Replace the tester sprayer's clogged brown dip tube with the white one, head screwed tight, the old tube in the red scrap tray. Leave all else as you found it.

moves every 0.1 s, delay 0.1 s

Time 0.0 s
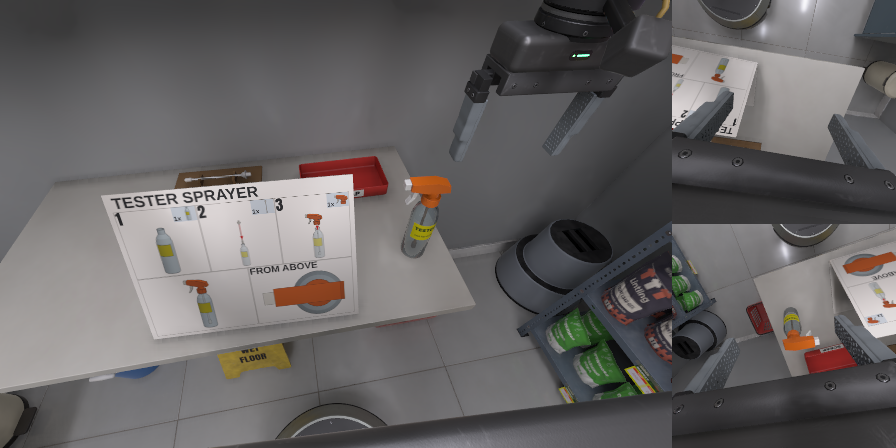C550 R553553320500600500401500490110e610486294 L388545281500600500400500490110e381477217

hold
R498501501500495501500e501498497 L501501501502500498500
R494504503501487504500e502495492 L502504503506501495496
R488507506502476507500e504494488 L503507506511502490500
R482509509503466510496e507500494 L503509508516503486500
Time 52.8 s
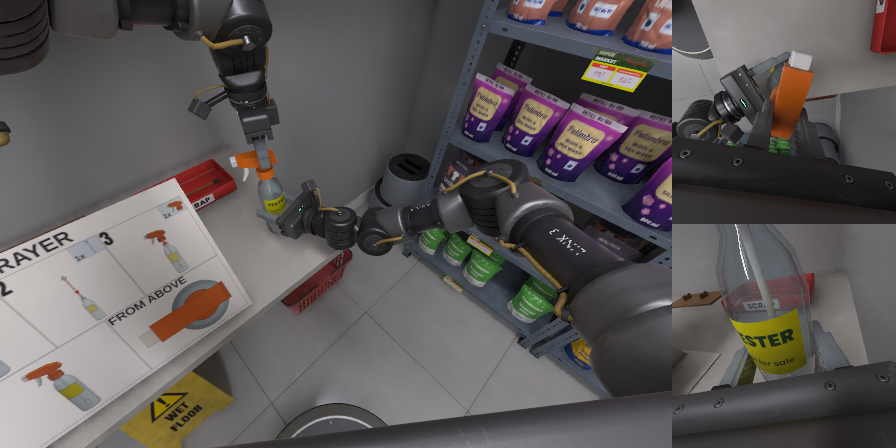C550 R458630371414517549549500587057e569583331 L464595369500600500474500597023e435510313

L500501499500560499500e500498500
L500501499500559500500e499502501
L500501500500556500500e499504502
L500499500499537499500
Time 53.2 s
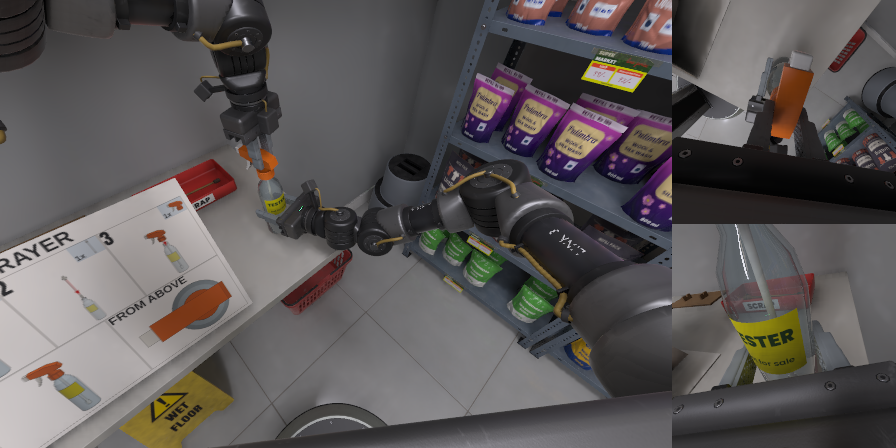C550 R458630371414517549549500587057e569583331 L464595368500600501562500579023e434510313

L500497500
hold
hold
hold
L500500500500500500500
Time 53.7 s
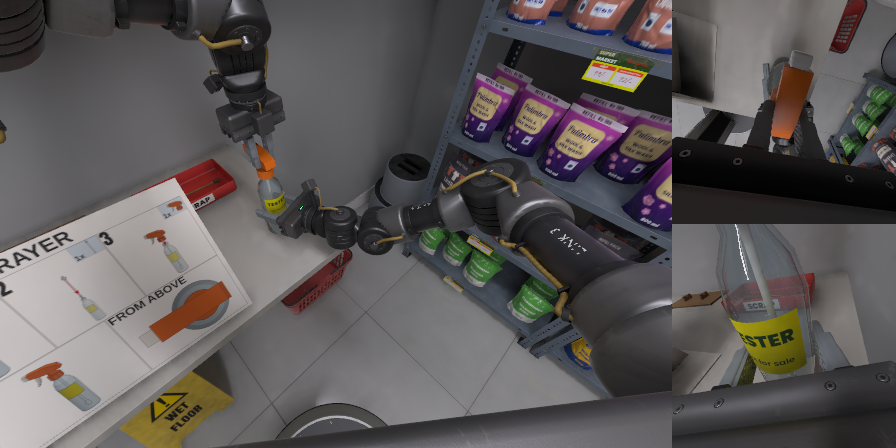C550 R458630371414517548549500587057e570583331 L464595368500600500571500570023e434510313

hold
hold
hold
L500499499500500500513
hold
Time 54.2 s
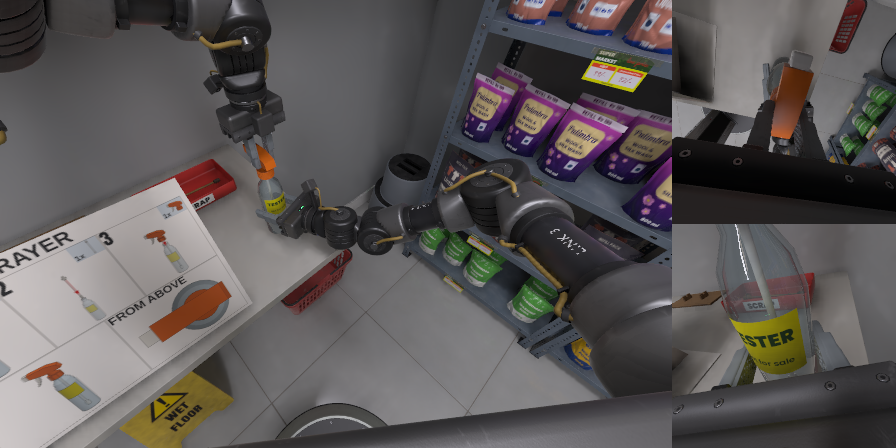C550 R458630371414517548549500587057e570583331 L464595368500600500571500570024e434510313

hold
L500500500
hold
L500492500
L500481500
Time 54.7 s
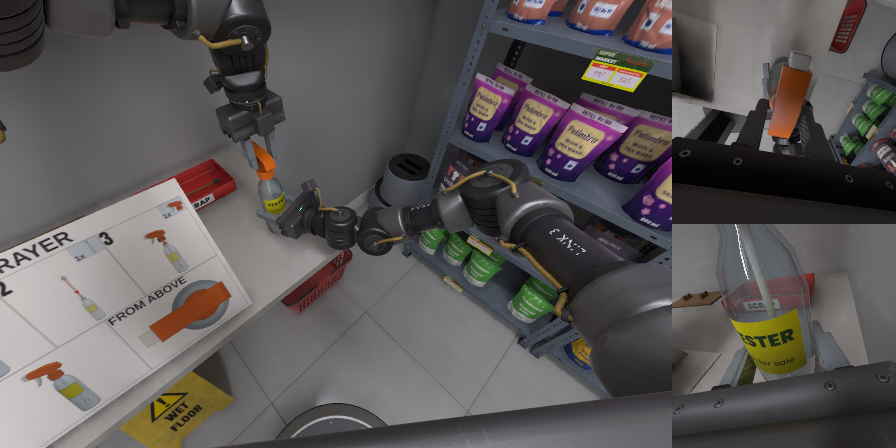C550 R458630371414517548549500587057e570583331 L464594368500600500571500570036e434509313

L496476495500501500500
L491480487500501500489
L484491482
L480502482500500500468
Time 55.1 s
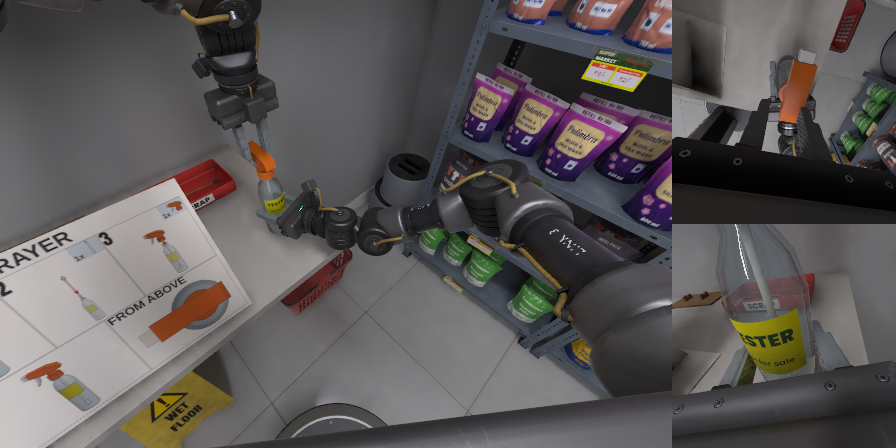C550 R458630371414517548549500587057e569583331 L460586364500600501572500570025e429503309

L480512493
L484517509499501500500
L492515524499503500500
L500509533500505500500e525522515
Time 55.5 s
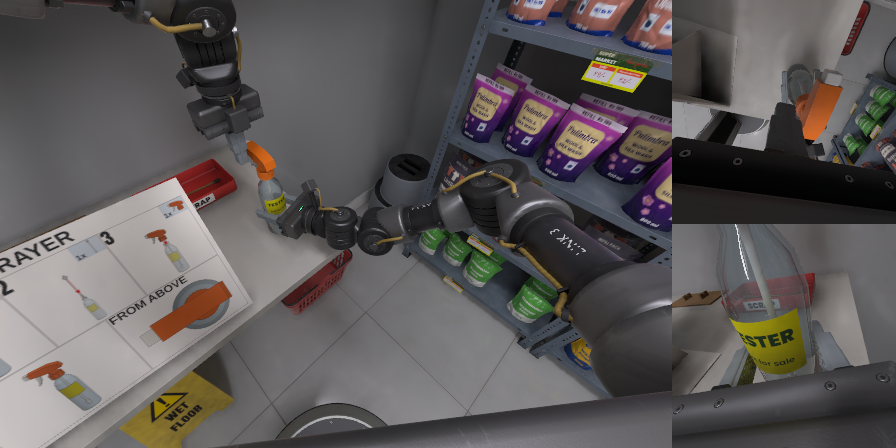C550 R458630371414517548549500587057e570583331 L454592366500600500573500568000e426507311

L511503533500505500500
L521501528500505500500
L531501519501506500500
L537500507501507500500
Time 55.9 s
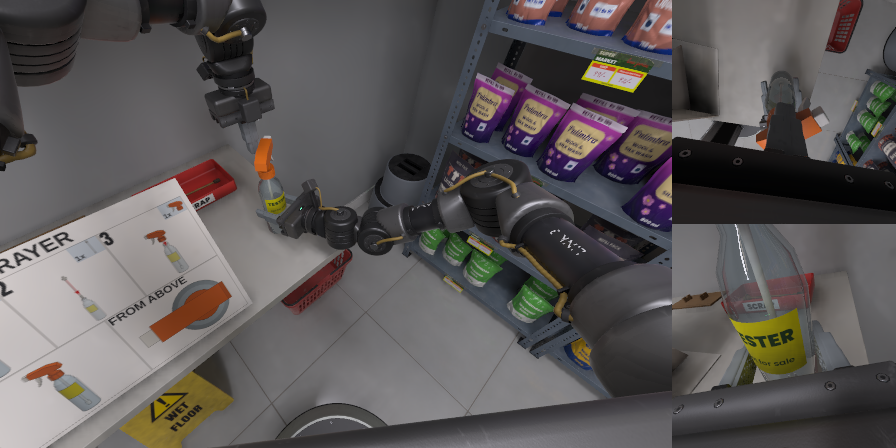C550 R458630371414517549549501587057e570583331 L461592377500600500578500562000e443515315

L535500492501507500500
L529500480500506500500
L518500470500506499500
L506500464500506499500
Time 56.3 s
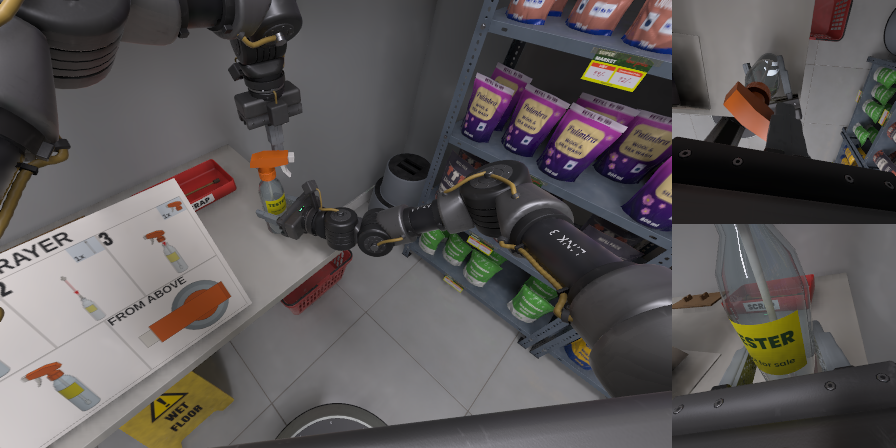C550 R458630371414516549549499587057e569584331 L473593371500600500584500555000e444513314

L491500466500506500500
L478500470500506500500
L469500481499506500500
L463500493499506500500
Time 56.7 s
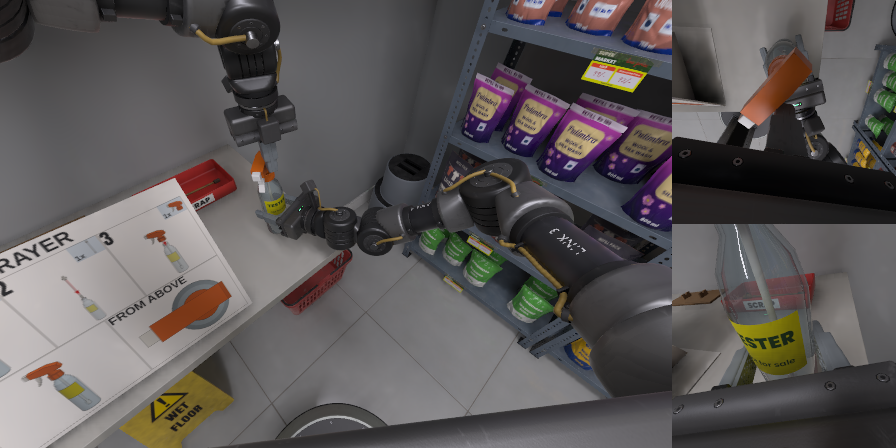C550 R458630371414518549549499587057e569583331 L468593360500600501587500548000e432508312

L465501509499506500500e483497496
L470501521499506500500
L481500531500506500500
L494501536500506500500e527517512
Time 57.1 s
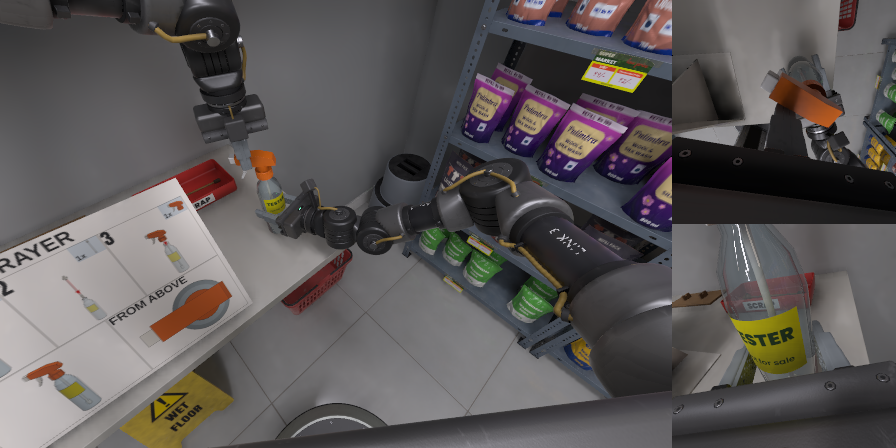C550 R458630372414518549549500587057e570583331 L455593364500600500591500541000e424507310

L509501535500506500500e539521513
L522501530500506501500e549521510
L532500518501506501500e545515506
L538500506501506500500
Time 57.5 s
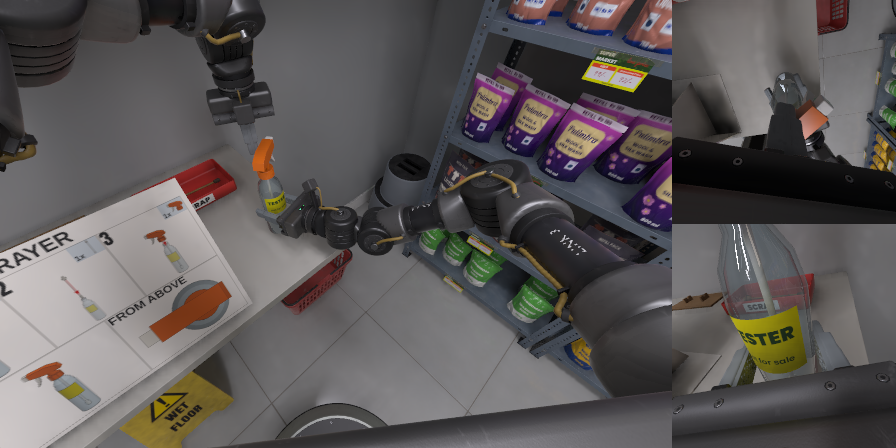C550 R458630371414517549549501587057e570584331 L461593377500600499595500531000e443516315

L535500491501506500500
L528501479500506500500
L517501469500506500500
L505500465500506500500
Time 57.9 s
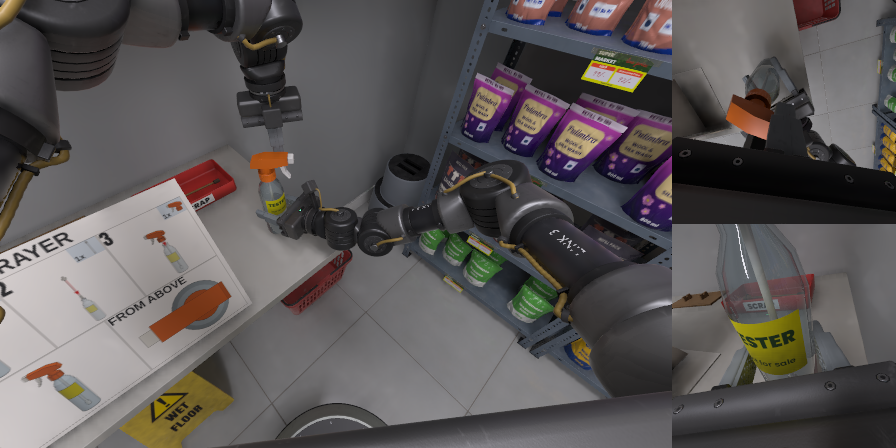C550 R458630371414516549549499587057e569584331 L473594371500600500597500523000e444513314

L496494468500505500500
L490487476500504499527
L487483492
L485482507499501500540
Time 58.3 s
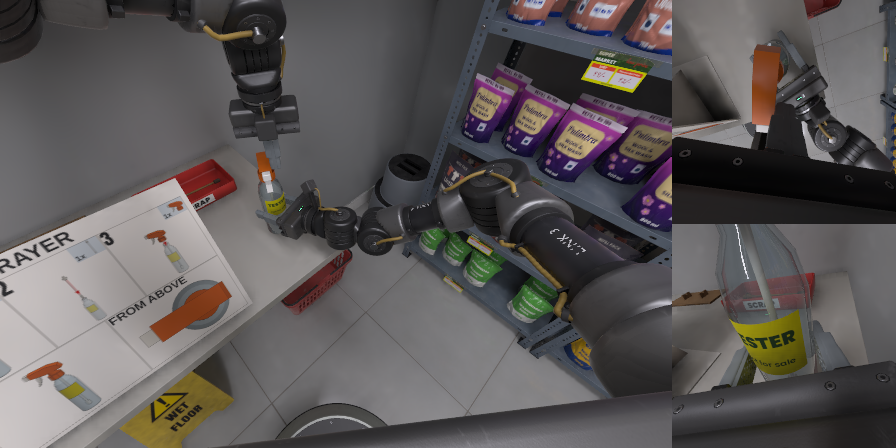C550 R458630371414518548549500587057e570583331 L470590361501600501598499517002e433506311

L484488517499500500540
L485495520499500500538
L488499515500500500500
L494500507
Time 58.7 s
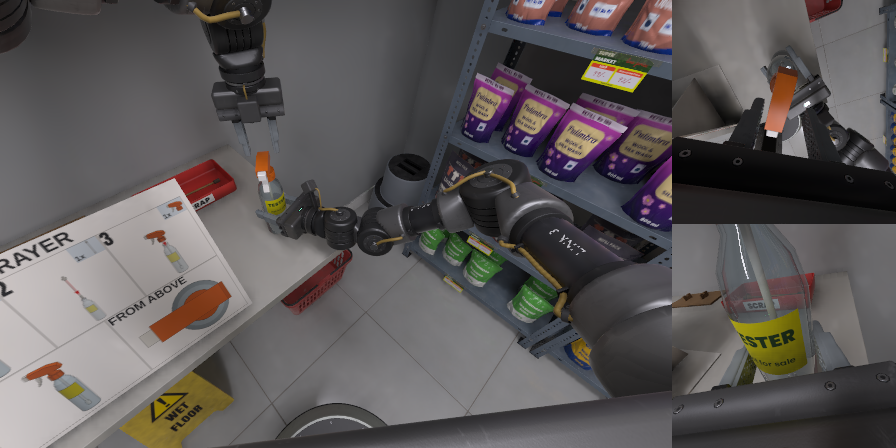C550 R458630371414517548549500587057e569583331 L464586368500600500598500517054e435507311

hold
L500500500
hold
L500502500
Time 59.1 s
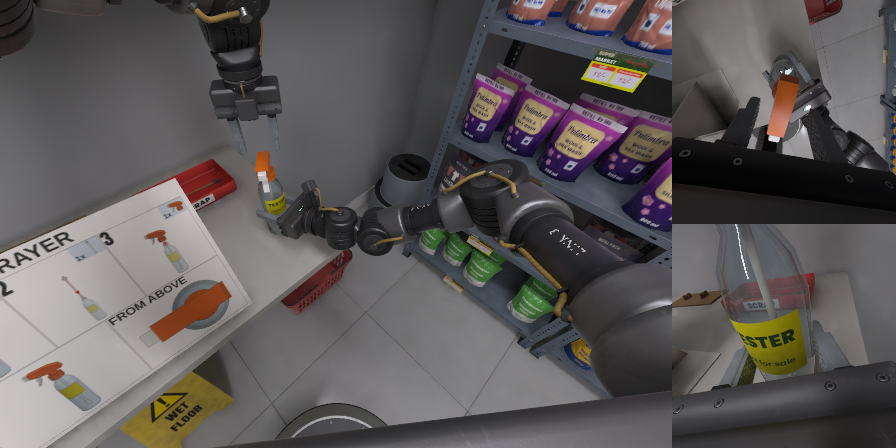C550 R458630371414517548549500587057e570583331 L464586368500600500599500517054e435507311

L500507500
L500513500500500500496
L500519499
L500520500
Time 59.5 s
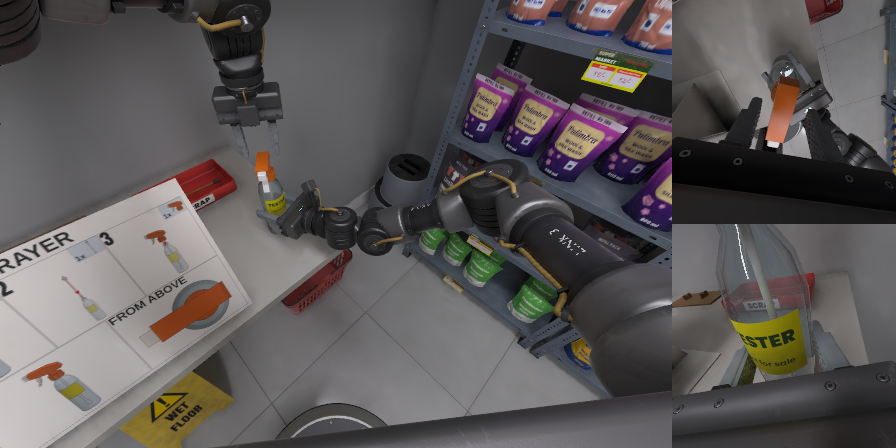C550 R458630371414517548549500587057e569583331 L464591368500600500599500517050e434509313

L500517500
L500512500
hold
L500502500500500500497
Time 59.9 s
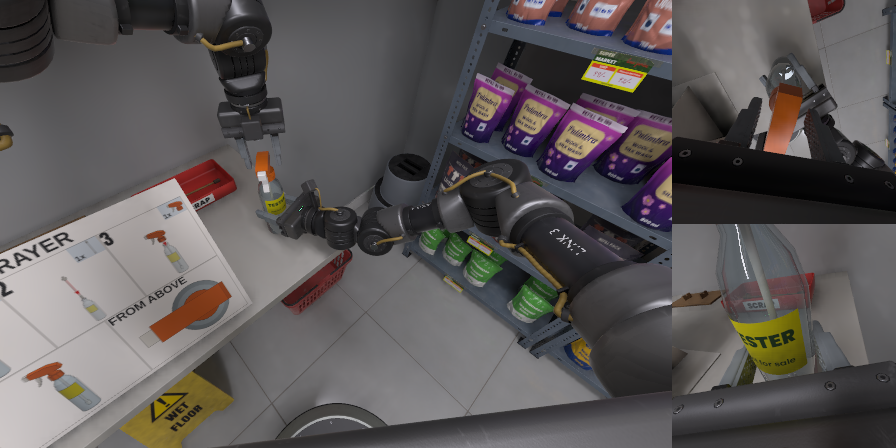C550 R458630371414517548549500587057e570583331 L464596368500600500599500517050e433512314

L500500500
L500500500500500500464
hold
hold
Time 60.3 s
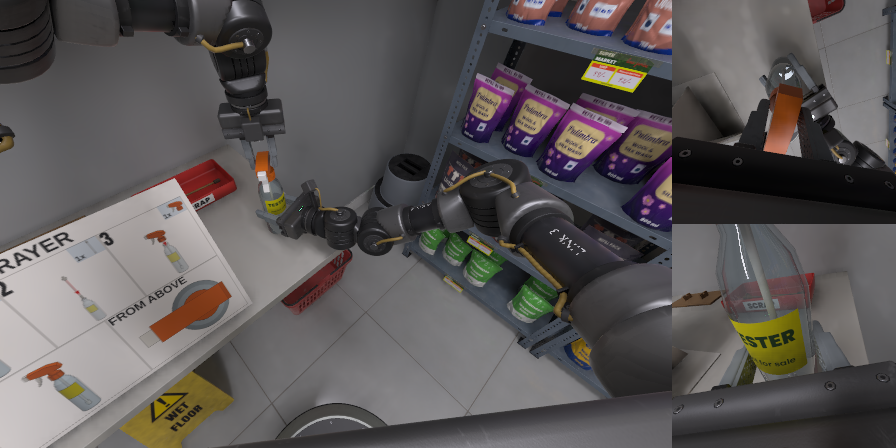C550 R458630371414517548549500587057e569583331 L464596368500600500599500517024e433512314

hold
L500500500500507500500
L500500500500527500500
L500500500500546500500e503495497
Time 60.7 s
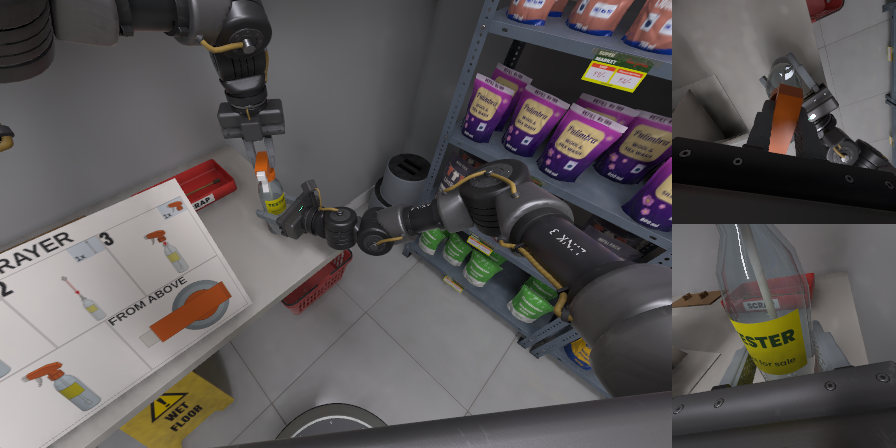C550 R458630371414518549549500587057e570583331 L464596368500600500600500503023e434512314

L500500500500555500500e502498499
L500500500500553500500e501501500
L500500500500543500500
L500500500500532500500
